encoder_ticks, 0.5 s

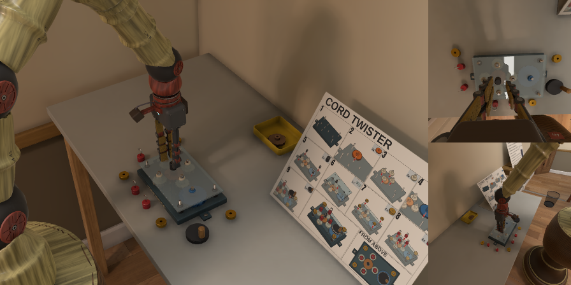R joints -30 14 35 97 0 33 27, 484 260 90, 1 1 -100, 5 -100 -1, 30. Torso joints 247. Base. Camera 42 -740 1034, 38 67 -64, 87 -50 -1
1711,2205,2447,3155,2051,2422,2351,30,247,0,0,2048

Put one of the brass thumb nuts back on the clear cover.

1764,2097,2489,3289,2052,2356,2297,36,247,0,0,2048
